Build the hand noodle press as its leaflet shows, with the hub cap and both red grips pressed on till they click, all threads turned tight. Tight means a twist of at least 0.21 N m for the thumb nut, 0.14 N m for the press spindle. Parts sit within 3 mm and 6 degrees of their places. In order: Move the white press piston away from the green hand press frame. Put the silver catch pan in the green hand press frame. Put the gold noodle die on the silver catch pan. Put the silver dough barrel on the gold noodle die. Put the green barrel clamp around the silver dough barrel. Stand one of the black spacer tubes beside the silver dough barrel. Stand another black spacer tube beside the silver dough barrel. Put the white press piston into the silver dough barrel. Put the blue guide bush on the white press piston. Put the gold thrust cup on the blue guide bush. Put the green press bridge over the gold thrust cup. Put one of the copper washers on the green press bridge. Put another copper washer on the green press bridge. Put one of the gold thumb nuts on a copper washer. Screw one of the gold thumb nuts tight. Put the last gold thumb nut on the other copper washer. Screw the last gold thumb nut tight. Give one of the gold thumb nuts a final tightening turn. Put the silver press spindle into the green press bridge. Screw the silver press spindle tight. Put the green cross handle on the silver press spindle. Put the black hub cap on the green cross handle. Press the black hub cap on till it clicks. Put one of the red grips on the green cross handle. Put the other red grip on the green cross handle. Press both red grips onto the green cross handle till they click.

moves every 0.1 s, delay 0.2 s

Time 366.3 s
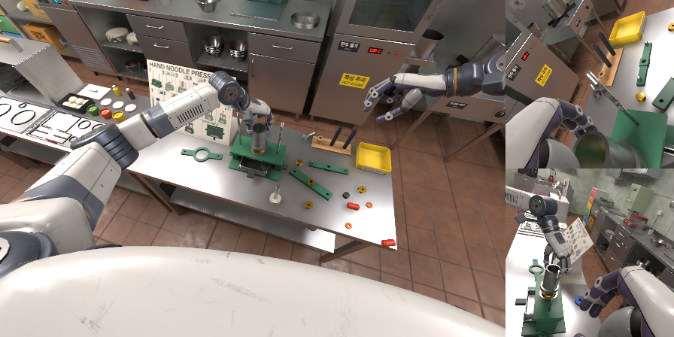C558 R582592349456590492434474571026t515526624i524567625m507567625r490540566l479539560e634567258 L507634374500600500411500454048t514486624i524423625m506423625r490457555l478458550e418590316 E509558

L501503499502500501500
L501505499
L502504499502500501500
L501504500501500501500
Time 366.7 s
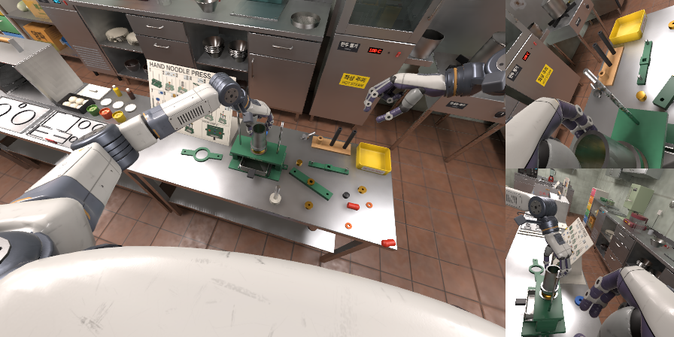C558 R582592349456590492434474571026t515526624i524567625m507567625r490540566l479539560e634567258 L507636374499600502411500454048t514486624i524423625m506423625r490457555l478458550e418591316 E509558

L501504500501500501500
L500505500
L500504499
L500504499
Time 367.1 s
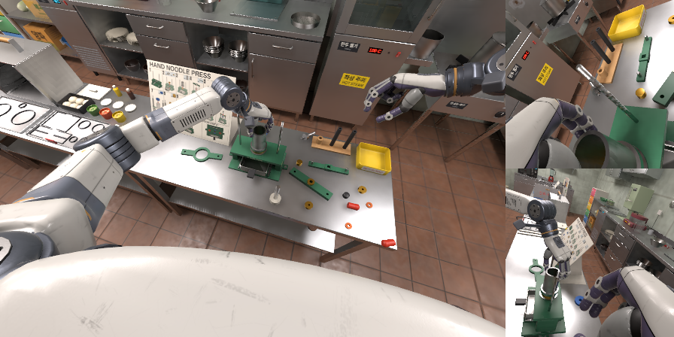C558 R582592349456590492434474571026t515526624i524567625m507567625r490540566l479539560e634567258 L507638374498600503411500454048t514486624i524423625m506423625r490457555l478458550e419592316 E509558

L500503499
L500502500
L500500499
L500499499
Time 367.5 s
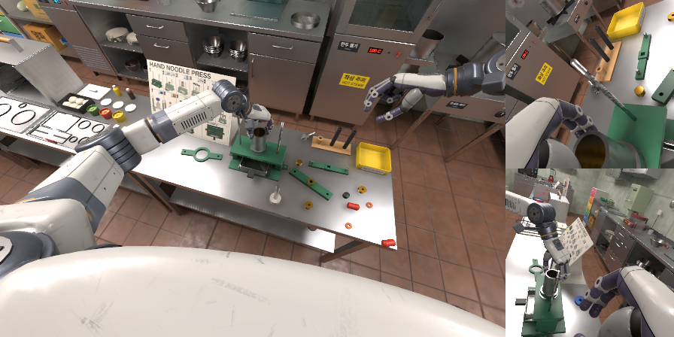C558 R582592349456590492434474571026t515526624i524567625m507567625r490540566l479539560e634567258 L507640374498600503411500454048t514486624i524423625m506423625r490457555l478458550e419593315 E509558

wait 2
L500500500t501477496i499512499m500512497
Lt500493499i500503499m500504499
Lt500501500i500499500m500499500
Lt500503500i500496500m500497500
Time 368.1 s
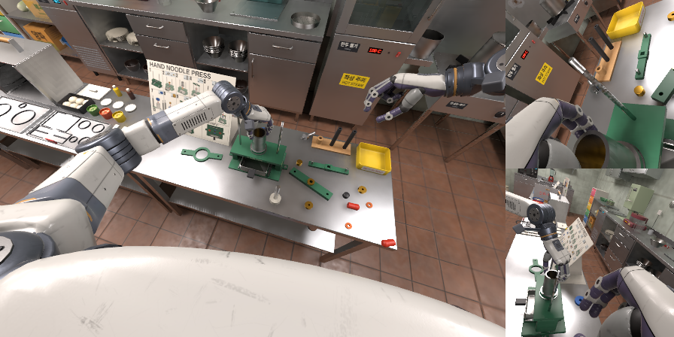C558 R582592349456590492434474571026t515526624i524567625m507567625r490540566l479539560e634567258 L507641374499600503411500454049t514487624i524423626m506423625r490457555l478458550e419593315 E509558

Lt500505500i500495500m500495500r500500501
Lt500509500i500490500m500489500r500501502l500501501
Lt500506500i500493500m500492500r500502506l501502505
Lt501502500m500496500r500501504l500502504
L500499500r500501506l501501506
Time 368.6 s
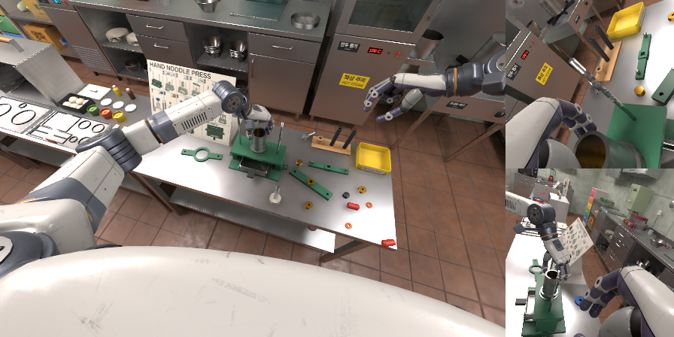C558 R582592349456590492434474571026t515526624i524567625m507567625r490540566l479539560e634567258 L507641374499600503411500454066t514495625i524414626m506414626r490458557l478459551e419593315 E509558

L500495500t500498500r500501505
L500488500l501500504
L500479500t500499500m501500500r500500502l500500502
L500473499r500500501
